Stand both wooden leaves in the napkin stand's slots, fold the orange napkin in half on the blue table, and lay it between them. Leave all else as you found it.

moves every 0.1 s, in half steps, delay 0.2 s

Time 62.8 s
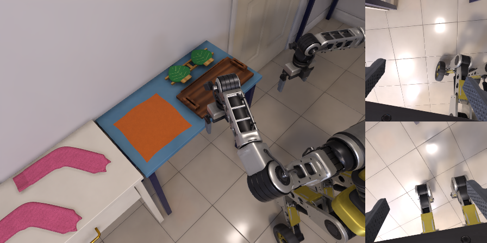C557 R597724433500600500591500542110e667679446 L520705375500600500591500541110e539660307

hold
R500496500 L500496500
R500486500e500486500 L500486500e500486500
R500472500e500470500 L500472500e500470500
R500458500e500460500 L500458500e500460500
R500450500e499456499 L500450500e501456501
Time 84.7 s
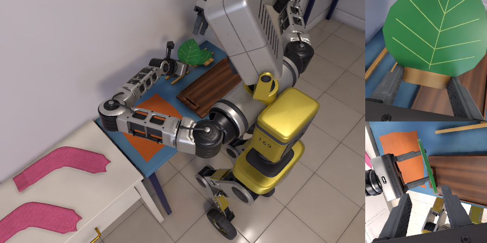C557 R501686477462582457555558561043e590666493 L487718464548563562582494443059e432668367

R499500496 L501492496508512500500
hold
R499500499 L500498500503502500500
hold
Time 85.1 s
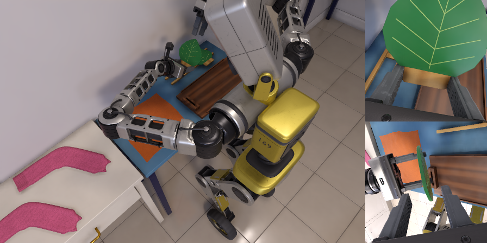C557 R500686476462582457555558561043e589666493 L488716463555557561575500433059e431673363

L500500500
R500502500500500500497
R496510496
R490522487503500500493
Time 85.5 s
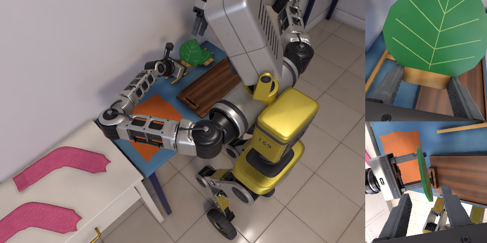C557 R500686476462582457555558561041e588666493 L488715463555557561575500433059e431674363

R481538479e493508502
R477548475503500500497e489508500
R481542479
R488528486
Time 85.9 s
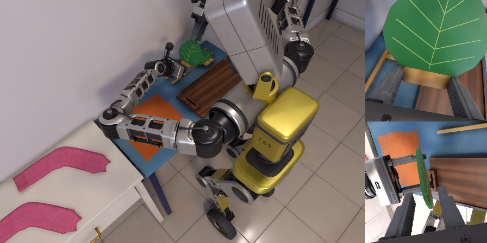C557 R497692472462582458555557561030e587667493 L488715463555557562575500433059e431673363

R493510493501498501500
R497506497
hold
R500500500500502500470
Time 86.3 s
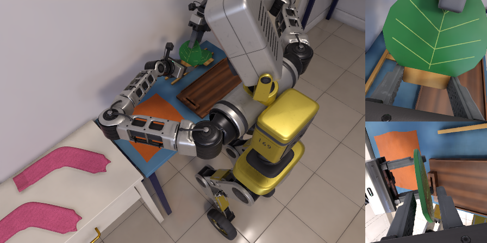C557 R495697470462583459554556563030e586669493 L488715463555557561575500433059e431674363

hold
R500500500500500500500
hold
hold
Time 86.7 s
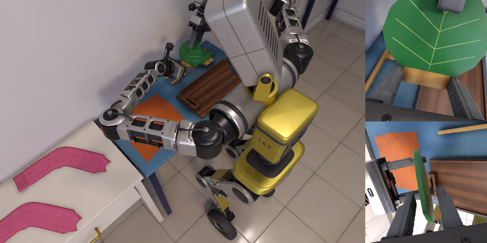C557 R494697470461583459555556562030e586669493 L488715463555557561575500433059e431674363

hold
hold
L500500500499500501500
hold
hold
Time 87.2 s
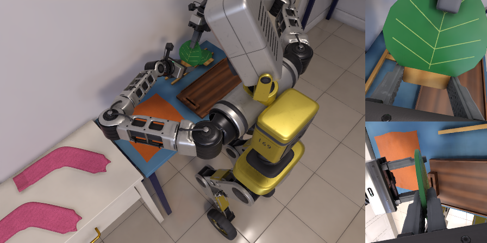C557 R494697470461583459554556562005e586669493 L488715463555557562575500433059e431674363

L500500500500500500521
R501498501 L497498500
R506494506 L491492495
R513492510501500499500 L486486486
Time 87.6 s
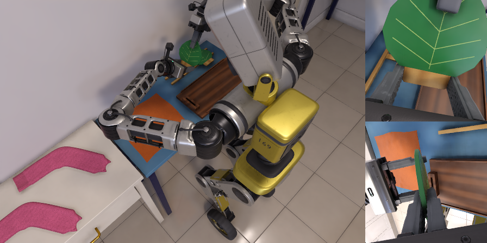C557 R494698470461583459554556562005e586669493 L488715463555557561574500433063e431674363

R529496516504502496500 L478478474494496497500
R544502520507502493500 L471472467487492496500
R557512519511502488500 L468472469481488493500
R564524514515504484500 L473476474476484491496
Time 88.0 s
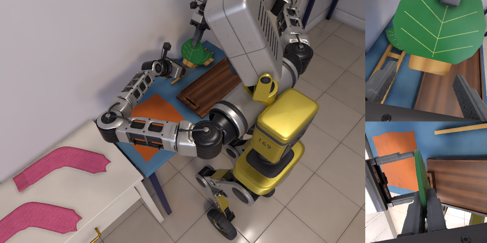C557 R498697472463584460556554563005e588668493 L485713460554557561575499434080e430673359

R565532513517504483500 L476482476472482489500
R564532512517504480500 L477484478472482489500e501466493
R564532512517504480500 L476484479473482491500
R564532512517504483500 L476482479473482491497
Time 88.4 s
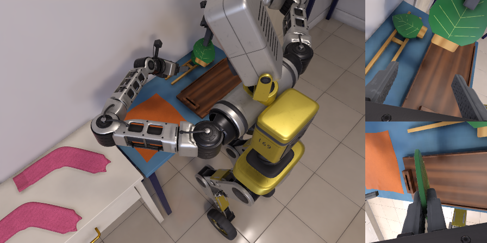C557 R511701475471591470562542566005e597668492 L479707453552564557582483445076e429667354

R565532510517504483500 L478482479473482491500
R564530509517504483500 L478482479473484491500
R562530510517504483500 L477482478473484491500
R562530510515504481500 L478482479474482489497
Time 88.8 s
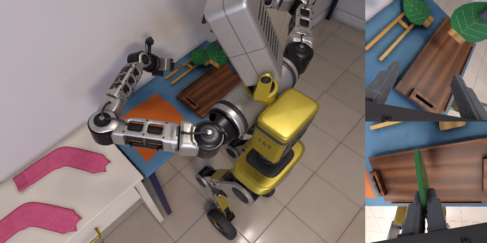C557 R525708478483597483569524568005e605668490 L474703449549571550586467461073e429661351

R557528510514504483500 L480484481476484491500
R550522509514504486500 L483486483479486493500
R535516506510502490500 L488490489486490495500
R521510504506500494500 L493494493491494497500
